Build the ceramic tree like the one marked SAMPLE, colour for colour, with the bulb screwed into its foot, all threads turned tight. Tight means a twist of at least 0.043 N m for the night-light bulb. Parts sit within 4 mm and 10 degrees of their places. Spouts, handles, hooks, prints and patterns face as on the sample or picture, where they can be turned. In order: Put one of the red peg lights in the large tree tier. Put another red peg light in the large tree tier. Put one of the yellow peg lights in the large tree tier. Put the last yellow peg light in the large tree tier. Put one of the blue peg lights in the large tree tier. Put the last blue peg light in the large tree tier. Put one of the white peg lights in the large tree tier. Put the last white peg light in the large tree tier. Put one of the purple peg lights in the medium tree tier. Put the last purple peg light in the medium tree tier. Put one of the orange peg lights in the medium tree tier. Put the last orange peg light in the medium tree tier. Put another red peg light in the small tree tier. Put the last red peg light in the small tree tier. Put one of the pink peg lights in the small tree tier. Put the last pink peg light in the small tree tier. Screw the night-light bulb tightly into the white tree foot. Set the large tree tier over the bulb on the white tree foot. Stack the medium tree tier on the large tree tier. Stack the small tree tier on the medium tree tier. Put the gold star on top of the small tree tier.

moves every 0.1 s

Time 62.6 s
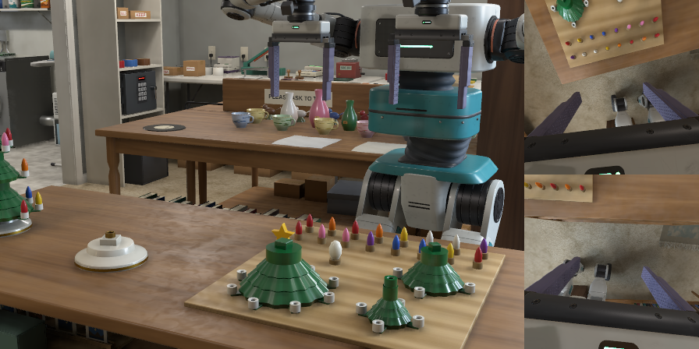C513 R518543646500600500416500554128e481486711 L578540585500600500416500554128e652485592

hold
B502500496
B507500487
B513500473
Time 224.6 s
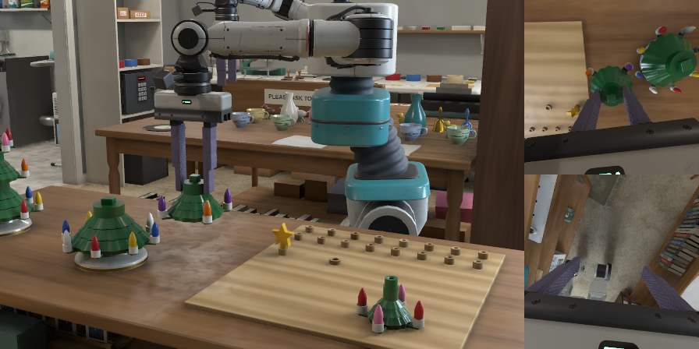C513 R471544740500600500517500599128e515487799 L466573544500600500406500534043e541506545

hold
L500499500500499500500
hold
hold
L495491501500499500500
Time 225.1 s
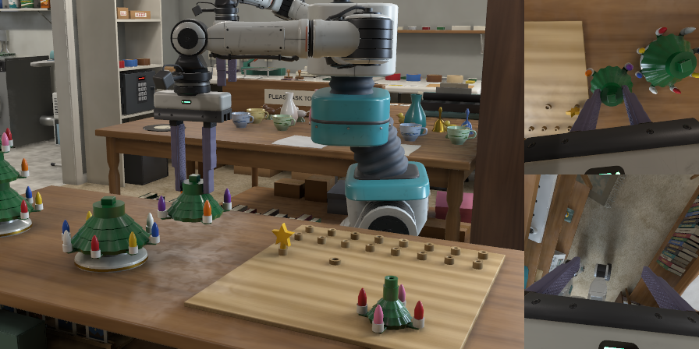C513 R471544740500600500517500599128e515487799 L466573544500600500406500533043e541506545

L487482502500498500500
L472478505500495500500
L458480508500492500500
L451484509500491500500
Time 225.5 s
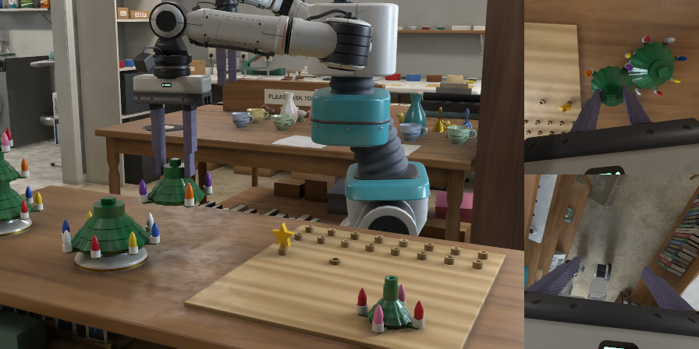C513 R471544740500600500517500599128e515487799 L454565546500600501403500526043e528509545

L449488509499490501500
L449491509499490501500
L450495508499491501500
L460500507500493501500
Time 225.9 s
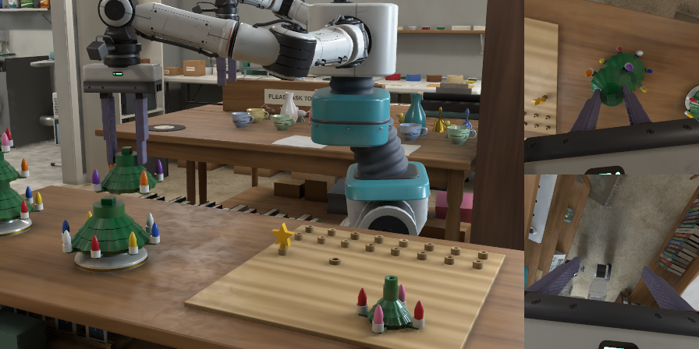C513 R471544740500600500517500599128e515487799 L432562550501600500401501512043e505513553

L473504504499495501500
L487503501
hold
L500499500500500500500
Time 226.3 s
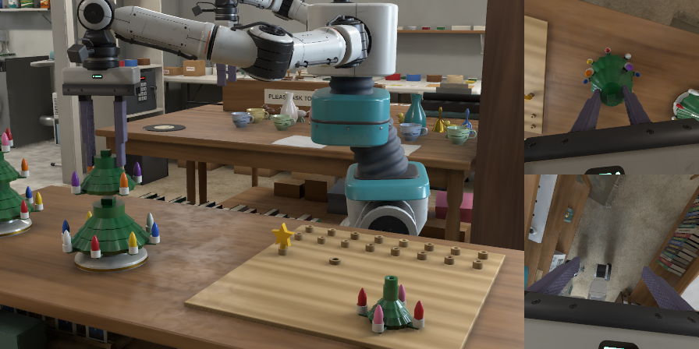C513 R471544740500600500517500599128e515487799 L425563551500600500400500507043e498513557

hold
L500499500
hold
L501504499
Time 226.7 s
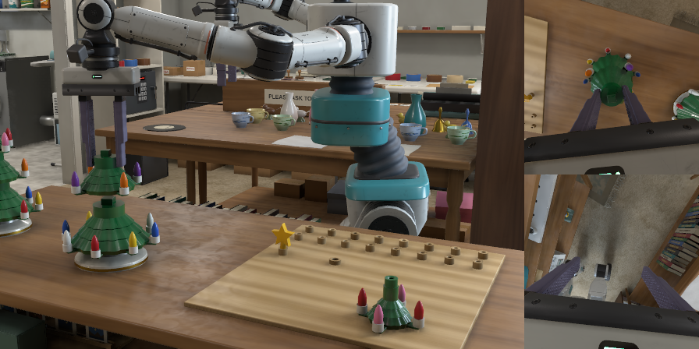C513 R471544740500600500517500599128e515487799 L425563551500600500400500507043e498513557

L501510499
L500512499
L500510500
L500509501
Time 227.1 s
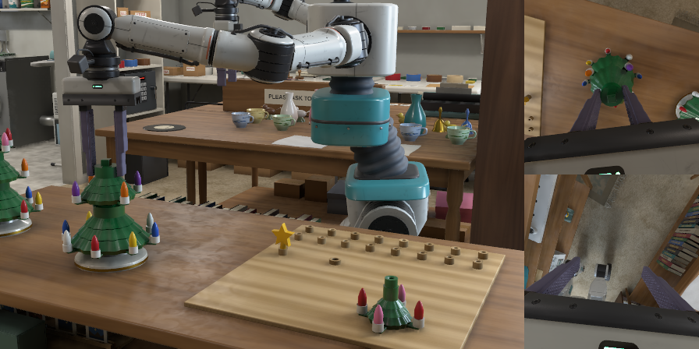C513 R471544740500600500517500599128e515487799 L425568550500600500400500507043e499514557

L500508500
L500504500
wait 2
L500501500500500500519
hold
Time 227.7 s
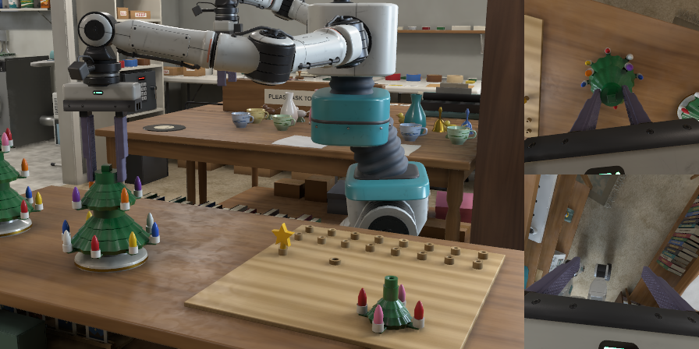C513 R471544740500600500517500599128e515487799 L425570550500600500400500507043e499515557

hold
hold
hold
hold
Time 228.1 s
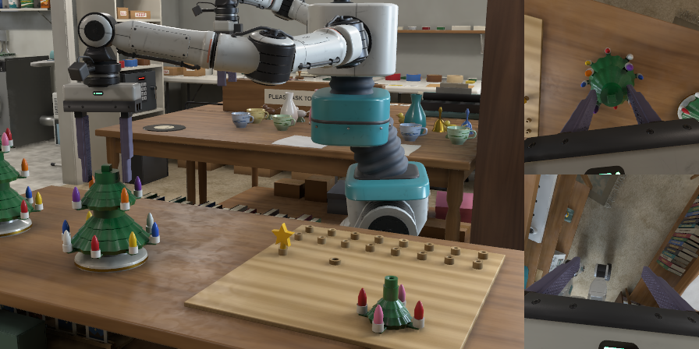C513 R471544740500600500517500599128e515487799 L425570550500600500400500507062e499515557

L500494500
L500483500
L504476499500500500478
L509474495500499500500
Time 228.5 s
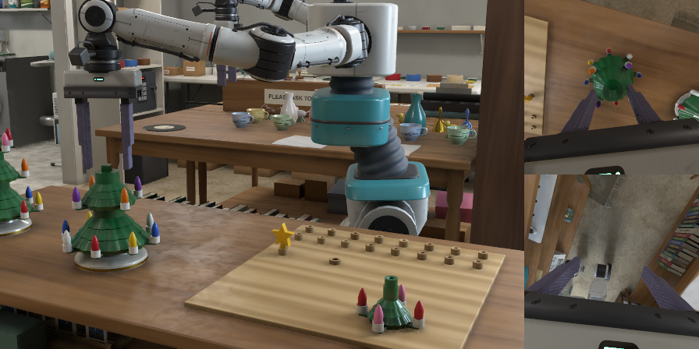C513 R471544740500600500517500599128e515487799 L426563550500600500400500507062e499513557

L520480487500498500500
L535491479500497500500
L545501474501497500500
L547505472501497500500
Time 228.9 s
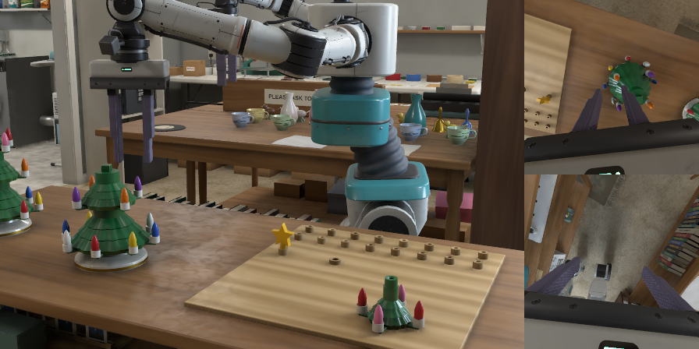C513 R471544740500600500517500599128e515487799 L442560541500600500400500503040e512512550

L546507472500497500500
L546508473500497499500
L547509473501497499500e545493492
L546510473501497500500e543494496
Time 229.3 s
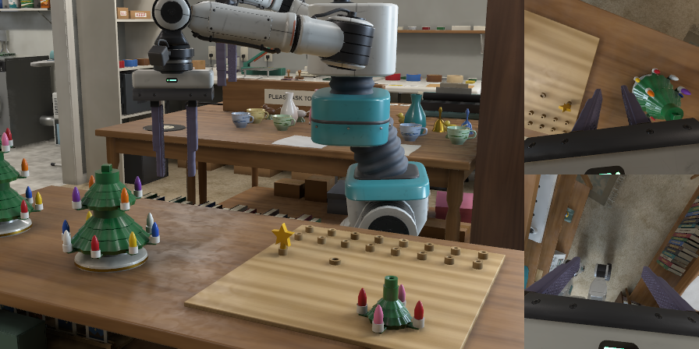C513 R471544740500600500517500599128e516487799 L462563529500600500400500498040e532508545

L546511473500497500500e542493499
L546511473500496499500e538495501
L546511473500496500500
L545512473500497500500
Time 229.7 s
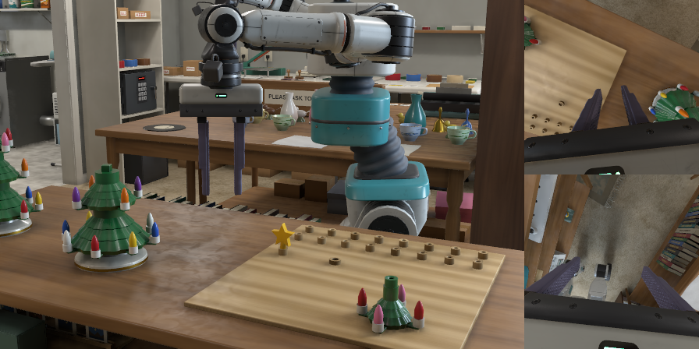C513 R471544740500600500517500599128e516487799 L482568517499600500400499493040e550506545

L546512473500497499500
L545512473500497499500
L545512472500497500500e524501506
L546512473500497500500e522503506
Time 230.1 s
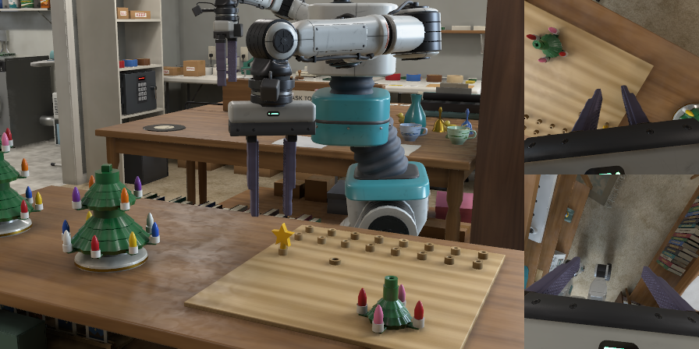C513 R471544740500600500517500599128e515487799 L502574505500600500401500489040e562504548

L546513473500497500500e519501506
L545513473499497500500e516503505
L545513473499496499500e513504505
L545514473500496499500e508506503
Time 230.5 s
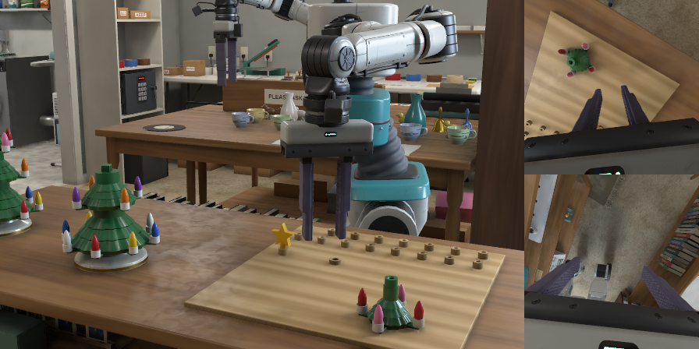C513 R471544740500600500517500599128e516487799 L522580493500600500401500483040e569506550

L545514473500497500500
L545515474499497500500
L540513477
L529511482499498499500
